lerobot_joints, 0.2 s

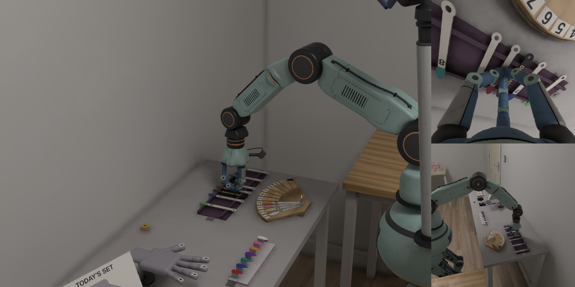R joints 9 53 75 5 45 -105, 579 -89 809, -1 5 -100, -4 100 5, 1, tips 0 -8 147, 6 7 147, -7 5 145. Torso joints 282. Base. Camera -230 1511 1753, 44 -80 -40, -88 -47 -3
{"j1.pos": 9.4, "j2.pos": 53.0, "j3.pos": 75.2, "j4.pos": 5.3, "j5.pos": 45.4, "j6.pos": -105.1, "grip.pos": 0, "thumb_x.pos": 0.0, "thumb_y.pos": -7.7, "thumb_z.pos": 146.8, "index_x.pos": 5.7, "index_y.pos": 6.6, "index_z.pos": 146.5, "middle_x.pos": -6.9, "middle_y.pos": 4.7, "middle_z.pos": 145.2, "t1.pos": 282.0, "forward.pos": 0.0, "left.pos": 0.0, "turn_left.pos": 0.0}

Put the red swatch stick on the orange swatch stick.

{"j1.pos": 9.4, "j2.pos": 51.7, "j3.pos": 75.8, "j4.pos": 5.3, "j5.pos": 46.1, "j6.pos": -105.1, "grip.pos": 0, "thumb_x.pos": 0.0, "thumb_y.pos": 0.5, "thumb_z.pos": 142.8, "index_x.pos": -0.7, "index_y.pos": -1.0, "index_z.pos": 141.6, "middle_x.pos": -1.3, "middle_y.pos": 0.3, "middle_z.pos": 141.7, "t1.pos": 282.0, "forward.pos": -0.2, "left.pos": 0.2, "turn_left.pos": 0.0}
